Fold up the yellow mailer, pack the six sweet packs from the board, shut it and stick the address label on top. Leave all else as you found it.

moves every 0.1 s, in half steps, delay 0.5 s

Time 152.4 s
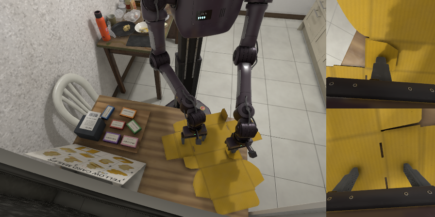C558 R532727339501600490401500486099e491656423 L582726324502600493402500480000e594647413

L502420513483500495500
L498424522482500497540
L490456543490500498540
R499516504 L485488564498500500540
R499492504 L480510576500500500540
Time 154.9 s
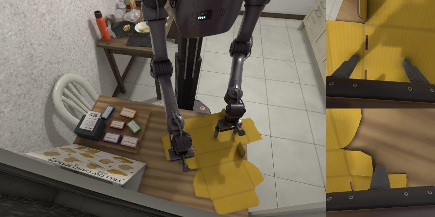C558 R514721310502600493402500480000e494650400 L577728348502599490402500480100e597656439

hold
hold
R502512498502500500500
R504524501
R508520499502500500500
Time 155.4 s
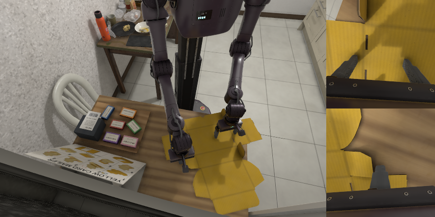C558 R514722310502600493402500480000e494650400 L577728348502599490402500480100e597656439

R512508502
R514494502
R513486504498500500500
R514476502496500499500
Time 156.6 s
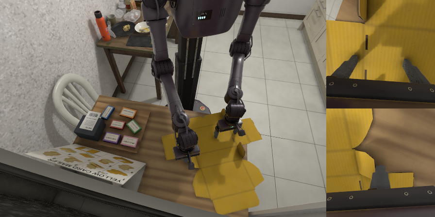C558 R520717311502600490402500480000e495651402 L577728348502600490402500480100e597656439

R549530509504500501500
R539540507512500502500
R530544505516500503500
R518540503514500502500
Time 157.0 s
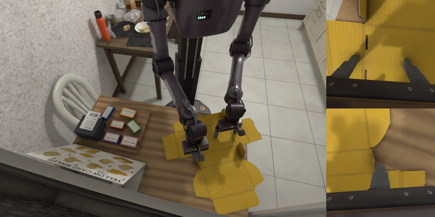C558 R531714313504598481402500480000e496652407 L577728348502599490402500480100e597656439

R508532503512500502500
R502518502
R500506500
hold
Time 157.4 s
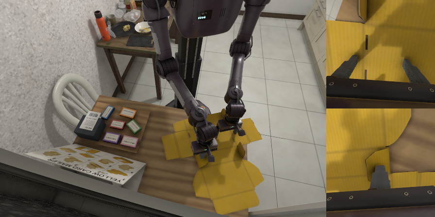C558 R541721315502599486402500480000e500651403 L577728348502599490402500480100e597656439

hold
hold
hold
hold
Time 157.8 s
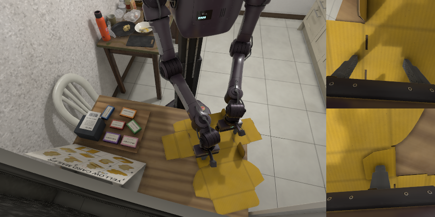C558 R543726316501600493402500480000e505647398 L577728348502600490402500480100e597656439

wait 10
R498496500
R484466499492500499500
R467432502483500495500
R455418510477500494500
R446426519478500496500
R430458538
R414492560500500500500
R408512571504500501500
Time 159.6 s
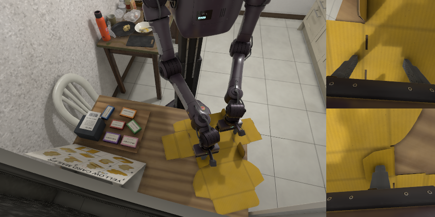C558 R542723316502600491402500480000e503649400 L577728348502600490402500480100e597656439

R413518576506500501500
R431528581509500504500
R448538586513500504500
R462544589516500503500
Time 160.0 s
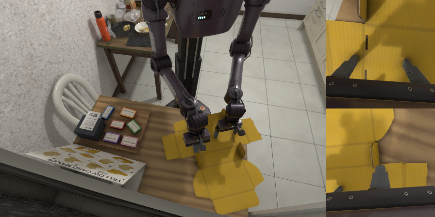C558 R527708323505597477402500480000e490656421 L577728348502599490402500480100e597656439

R472546587516500503500
R480542569511500504500
R485538548509500504500
R492534525
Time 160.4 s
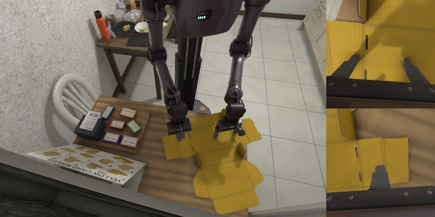C558 R510713340504598483402500480000e487656439 L577728348502599490402500480100e597656439

R499530506504500501500
R508520499
R514510500
R512500502
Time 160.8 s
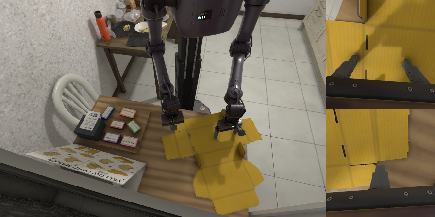C558 R505722356502600491402500480000e485654448 L577728348502599490402500480100e597656439

R510490500
R510482500
R510478502
R512474502498500498500
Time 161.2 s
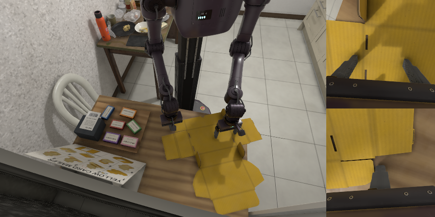C558 R504728359501600495402500480000e484654448 L577728348502599490402500480100e597656439

R516472503496500497500
R524468504494500497500
R532464506492500497500
R543466508491498496500
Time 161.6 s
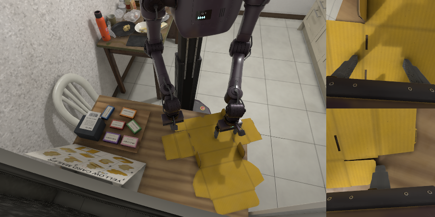C558 R506725360501600495402499480000e483654448 L577728348502599490402500480100e597656439

R555472510487498496500
R565488512487500496500
R563502511490500498500
R559516511
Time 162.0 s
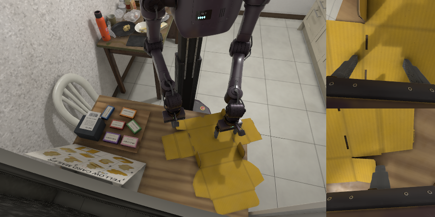C558 R508720360501600492402500481000e483653450 L577728348502599490402500480100e597656439

R553530509504500499500
R545540508512500500500
R533540506514500502500
R518526501510500502500
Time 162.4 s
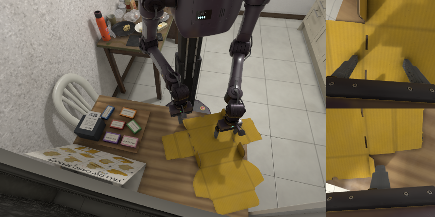C558 R518713362503598483402500480000e475652451 L577728348502599490402500480100e597656439

hold
R500502500
hold
hold
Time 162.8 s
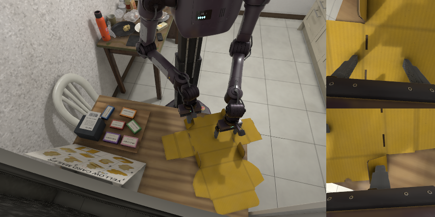C558 R530719365503599485402500480000e474654444 L577728348502599490402500480100e597656439

hold
R504516501506500501500
R506528501510500502500
R504522499508500501500
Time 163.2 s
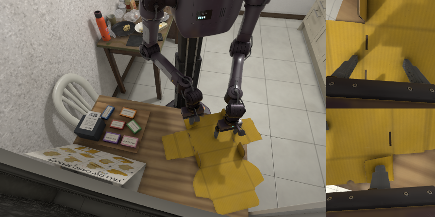C558 R532722365502599489402500480000e478654442 L577728348502599490402500480100e597656439

hold
hold
hold
hold
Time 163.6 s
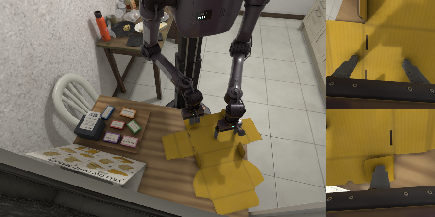C558 R533725365502600491402500480000e479655442 L577728348502599490402500480100e597656439

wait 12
R501496496498500500500
R501466494492500499500
R501432492488498498500
R499424492488492498500
R497436493490484498540 L501520504
R494460497496466501540 L499500504
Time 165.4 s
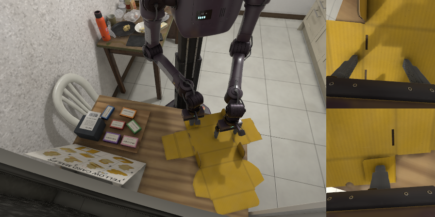C558 R533726365502600494402500480000e481655441 L577728348502599490402500480100e597656439

R492480499499450506540 L498480502
R491488503501442508540 L487466496
R490490508503440507540 L473462491
R488492510503442507540 L464476487
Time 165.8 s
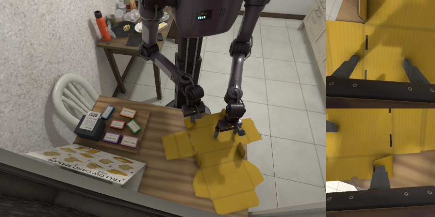C558 R533714364503599487403500477000e476654442 L577728348502599490402500480100e597656439

R486494508503442507540 L458490482
R487496504503440507540 L457498478
R487498504503440507531 L459498479
R489498504503442509500 L473498489
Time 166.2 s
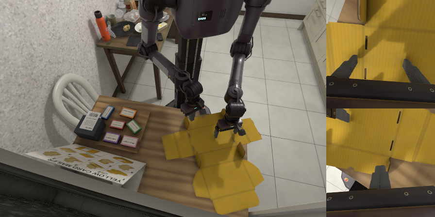C558 R531708363505599486416497446006e475654444 L576724347502600490402501480100e598656439

R489498506503442509500
R491498506503442507500
R491500506503444507500
R491510505503452507500
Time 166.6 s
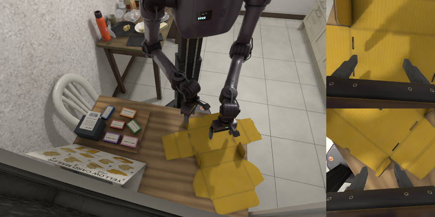C558 R528707365505600492454495412071e482654448 L566721343503599490402501480100e594654431

R491524503501462504500
R494542501500480502500 L500500500
R498554502
R500536502500500500500
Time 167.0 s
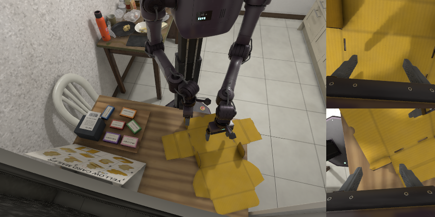C558 R526706365503600495491495400080e485654448 L564721342503599490402501480100e594654431

hold
hold
hold
R502500502
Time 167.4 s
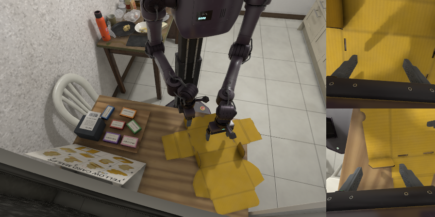C558 R524714366500600497520497402080e481655444 L564721342503599490402501480100e594654431

hold
hold
L499498504
hold
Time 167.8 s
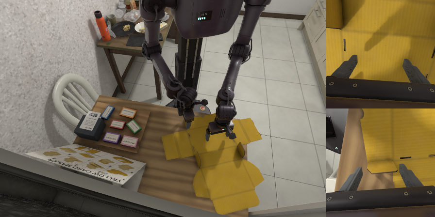C558 R524717366500600497520497402080e480655444 L564721341503599490402501480100e594654431

hold
hold
R500504500 L502520502
R502506498 L502538502
R503508496 L500536500
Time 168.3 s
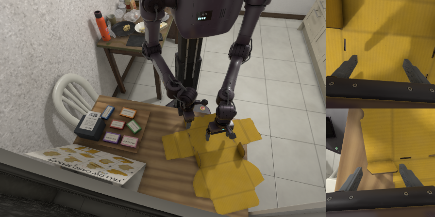C558 R524717366500600497520497402080e480655444 L564721342503599490402501480100e594654431

R501508496 L500524500
R500508498 L502518502
R502506498 L501522504
R503500492 L501524504
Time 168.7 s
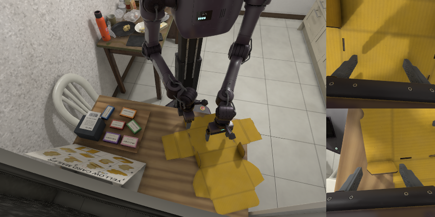C558 R524717365501600497520497402080e480655443 L564725342503599490402501480100e593654431

R504494487
R503488484
R503482484
R504476480498500500500
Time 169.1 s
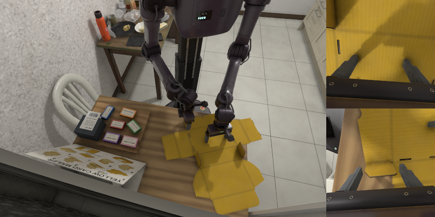C558 R524719365500600496520496402080e480655441 L564727342502599489402500480100e592653430

R507474475
R506474467496500499500
R509476459494500499500
R510480455 L503524507
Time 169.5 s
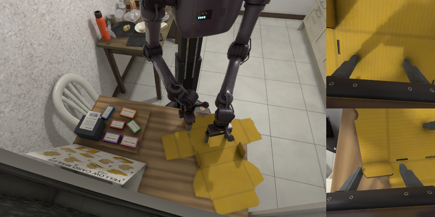C558 R525717362500600497520497402081e483655440 L564728341502599490402500480100e592653429

R511484451494502499500
R511490447492502497500
R512498445491500496500
R511506447490500498500
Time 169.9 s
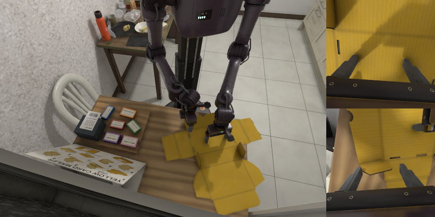C558 R526711357500600495520495402081e487656437 L564727341502599489402500479100e592653429

R508514453490500498500
R505522458
R504526466492502499500
R503530472
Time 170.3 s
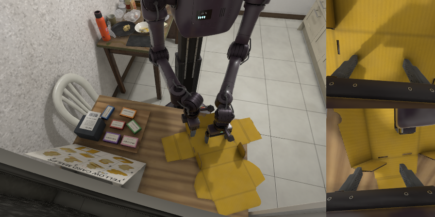C558 R528707347501600493520493402081e491656429 L564727341502599489402500479100e592653429

R502530478494500499500
R500526488
hold
hold
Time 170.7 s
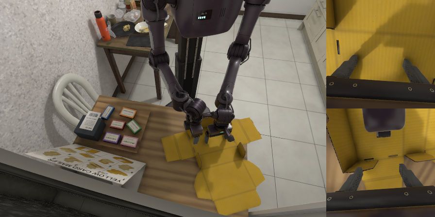C558 R530708338502599490520489403080e491656423 L564728341502599489402500479100e592653429

hold
hold
R495512505
R498494498506498501500
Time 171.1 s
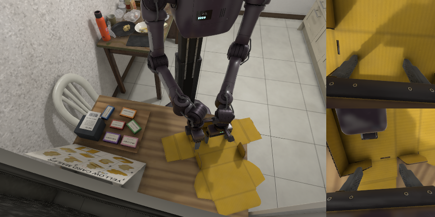C558 R531710333503599487519487403079e489655418 L564728341502599490402500479100e592653429

R501476484513498504530
R508474455511500504500
R514486433510500502500
R515494426510500502500
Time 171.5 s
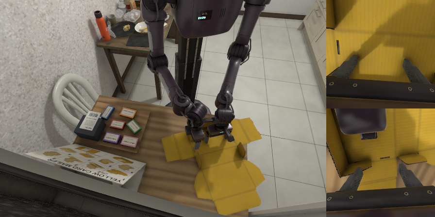C558 R531710333503599487519486403079e489655418 L564728341502599489402500479100e592653429

R517496430508500501500
R510498457
hold
hold
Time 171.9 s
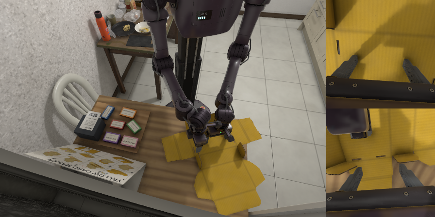C558 R532707327500600495520495402080e496654412 L564728341502599489402500479100e592653429

hold
hold
hold
R500526498
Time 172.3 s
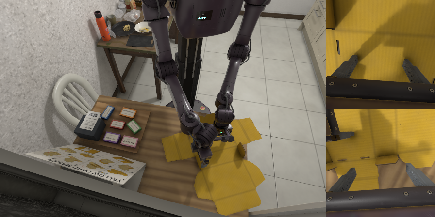C558 R535706315500600500520500402110e500647396 L564728341502599490402500479100e592653430

R503550496500498500500
R503558496500496500500
R502554498
R499534504500498500500
R498510512
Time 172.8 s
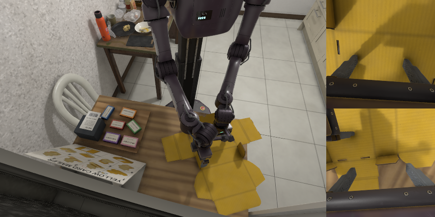C558 R535706315500600500520500402110e500647396 L564728341502599489402500479100e592653430

R499494516
R497484516
R497476518502500500500
R495474526
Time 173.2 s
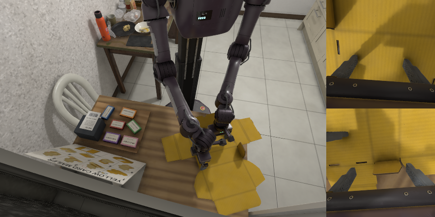C558 R535719314500600500522500402110e498646392 L564728341502599490402500479100e592653430

R494474532506500501500
R491476539508500503500
R490482547513500504500
R487486552517500505500
